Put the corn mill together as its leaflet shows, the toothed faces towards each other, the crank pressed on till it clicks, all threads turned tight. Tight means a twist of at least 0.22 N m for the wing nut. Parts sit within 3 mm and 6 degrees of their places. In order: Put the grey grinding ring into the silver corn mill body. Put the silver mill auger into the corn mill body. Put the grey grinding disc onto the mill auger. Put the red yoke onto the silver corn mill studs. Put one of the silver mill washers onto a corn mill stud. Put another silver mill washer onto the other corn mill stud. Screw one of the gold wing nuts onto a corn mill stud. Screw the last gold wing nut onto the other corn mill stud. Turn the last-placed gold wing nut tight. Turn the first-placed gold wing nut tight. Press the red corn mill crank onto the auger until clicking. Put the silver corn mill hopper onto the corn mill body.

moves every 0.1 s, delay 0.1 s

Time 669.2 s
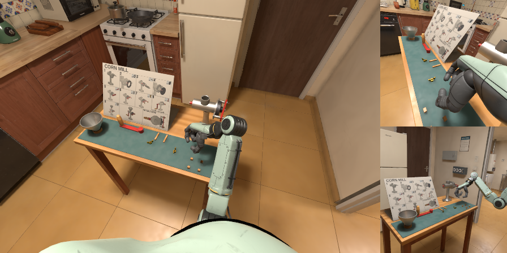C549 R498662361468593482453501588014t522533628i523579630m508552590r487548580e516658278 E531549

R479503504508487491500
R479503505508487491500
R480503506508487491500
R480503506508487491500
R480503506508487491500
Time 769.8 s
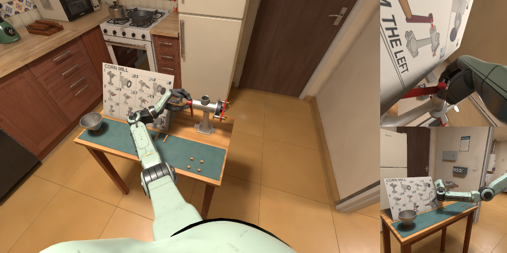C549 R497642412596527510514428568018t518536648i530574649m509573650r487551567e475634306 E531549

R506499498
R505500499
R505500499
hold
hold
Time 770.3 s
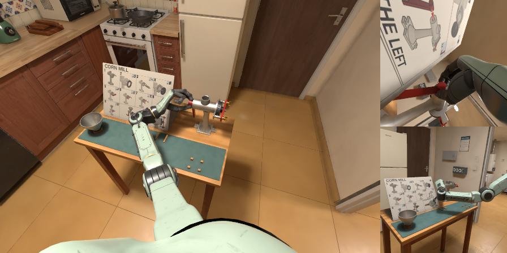C549 R499642412596527509514428568018t518536648i530574649m509573650r487551567e476635305 E531549

hold
hold
R503500499
hold
Rt506536486
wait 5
R502500500498500500500
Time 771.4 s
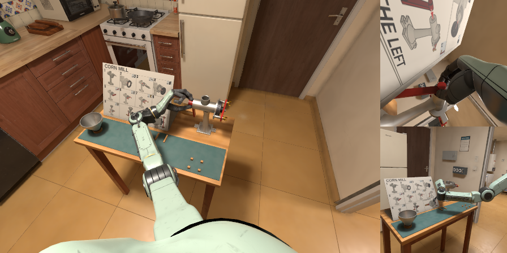C549 R499642412596527509514428568019t519536648i530575649m509573650r487551567e476635305 E531549

R501500501496500501500
R499499501493500502500
R497499502489500502500
R497499502489500502500
R498499502491499502500
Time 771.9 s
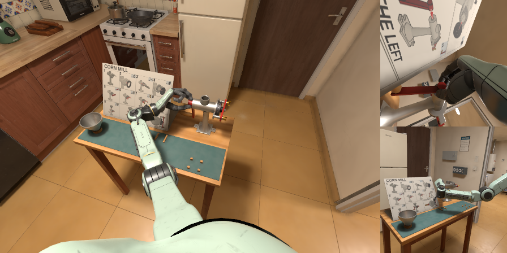C549 R498641412595531503517439578019t520536648i530575649m509573650r487551567e475634306 E531549

R497499502494499502500
R496499502497500502500t503536485m498485493
hold
R496499501500499500500
hold
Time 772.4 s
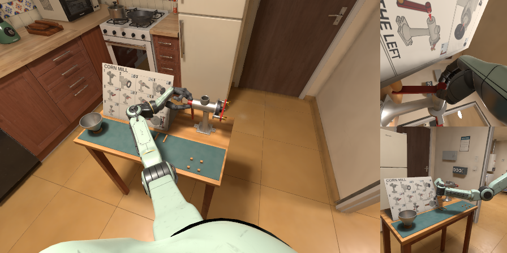C549 R497642412594533501518445581018t520536648i530574649m507573650r487551567e475634306 E531549

hold
R499500500500500500500
hold
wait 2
R500500500
hold
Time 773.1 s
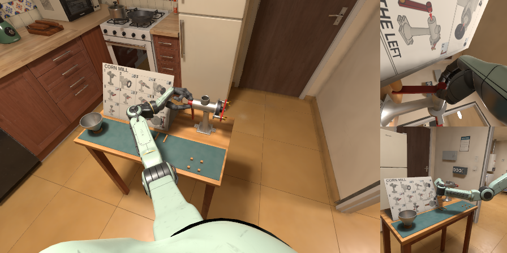C549 R498642412594533501518445582018t520536648i530574649m507573650r487551567e475634306 E531549

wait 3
Rt502536485
hold
hold
Rt502529490i498484495m500487495
Rt501511497i499494498m500495498
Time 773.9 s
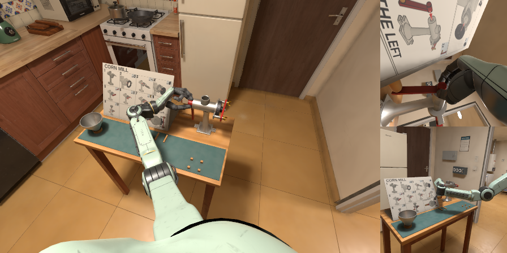C549 R498642412594533501518445581019t519536648i530575650m508573650r487551567e475634306 E531549

Rt500499500i500501500m500501500
R501500500
hold
Rt500500499i500501500m500501500
Rt500498500i500502500m500503500
Rt500495500i500507500m500508500r500499503
Rt500491500i500510500m500511499r500498507
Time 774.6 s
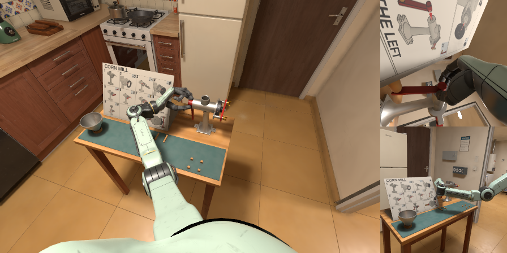C549 R498642412594533501518445582028t519532648i530579650m507578650r487551568e475634306 E531549

Rt500494500i500507500r500497508
Rm501504500r500498508
Rr500499505
Rt500501500r500500504
hold
